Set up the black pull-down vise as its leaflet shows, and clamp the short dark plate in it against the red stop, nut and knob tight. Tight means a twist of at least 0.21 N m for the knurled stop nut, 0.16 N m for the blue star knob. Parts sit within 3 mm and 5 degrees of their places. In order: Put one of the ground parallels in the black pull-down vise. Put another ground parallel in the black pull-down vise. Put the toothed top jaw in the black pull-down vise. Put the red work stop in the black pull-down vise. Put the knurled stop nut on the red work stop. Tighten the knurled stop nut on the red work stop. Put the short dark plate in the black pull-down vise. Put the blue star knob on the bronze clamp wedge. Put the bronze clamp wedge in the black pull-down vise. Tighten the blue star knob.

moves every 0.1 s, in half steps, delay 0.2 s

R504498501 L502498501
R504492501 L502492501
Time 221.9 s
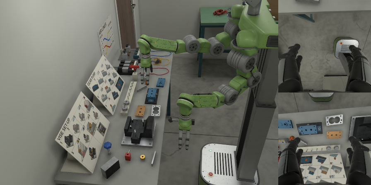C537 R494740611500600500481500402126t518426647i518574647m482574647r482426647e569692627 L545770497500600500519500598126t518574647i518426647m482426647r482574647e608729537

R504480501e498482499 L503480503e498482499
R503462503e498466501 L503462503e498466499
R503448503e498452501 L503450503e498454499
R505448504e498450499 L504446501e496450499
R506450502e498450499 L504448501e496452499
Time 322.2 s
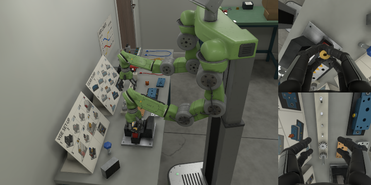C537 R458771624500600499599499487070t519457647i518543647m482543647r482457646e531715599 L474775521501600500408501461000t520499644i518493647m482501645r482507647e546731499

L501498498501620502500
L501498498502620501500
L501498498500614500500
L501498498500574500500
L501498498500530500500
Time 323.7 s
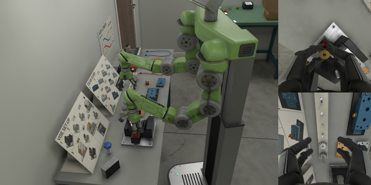C537 R458771624500600500599499487070t519457647i518543647m482543647r482457646e531715599 L474775521500600500446500584012t520514646i518486646m482489646r482513646e544736499

L502498499500384500500i500501500m500502500e500488500
L503498497500380500500t500498500m500504500
L502500499500380500500m500503500
L502500499498380499500
L502498499498380499500m500501500
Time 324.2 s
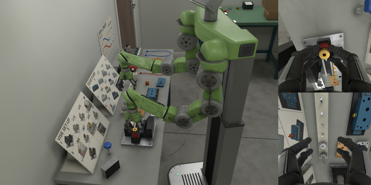C537 R458771624500600500599499487070t519457647i518543647m482543647r482457646e531715599 L474775520500600501401500512021t518519647i518481647m482481646r482518646e545733499

L502498499500380500500
L502500499500380500500e502490499
L502498499500380500500
L502498499500380500500
L502498499500380500500
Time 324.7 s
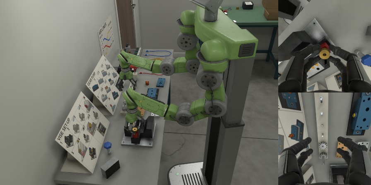C537 R458771624500600499599499487070t519457647i518543647m482543647r482457646e531715599 L474775520500600500434501425021t518518647i518482646m482482646r482518646e546729498

L502500499500380500500
L502498499500380500500
L502500499500380500500
L502498499500380500500e500486500
L502500499500380500500
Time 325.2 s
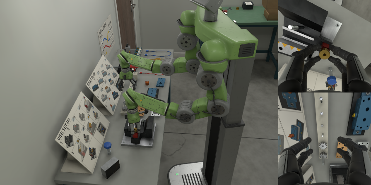C537 R458771624500600500599499487070t519457647i518543647m482543647r482457646e531715599 L474775520500600500534500406021t518518647i518482646m482482646r482518646e547724498

L502498499500380500500
L502498499500380500500
L502498499500380500500
L501498498500380500500
L502500499500380500500e498488499
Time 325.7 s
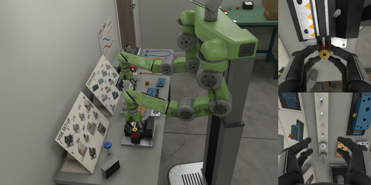C537 R458771624500600500599499487070t519457647i518543647m482543647r482457646e531715599 L474775520500600500599500485021t518518647i518482646m482482646r482518646e548720498

L502500499500380500500
L502498499498380499500
L502498499498380499500e498494501
L502498499500388500500
L502500499500428500500
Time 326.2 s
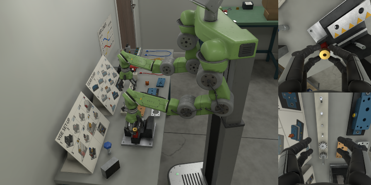C537 R458771624500600500599499487070t519457647i518543647m482543647r482457646e531715599 L474775520501600500560499580021t518518647i518482646m482482646r482518646e548715498

L502498499500472500500
hold
L502498501499500502500
hold
hold
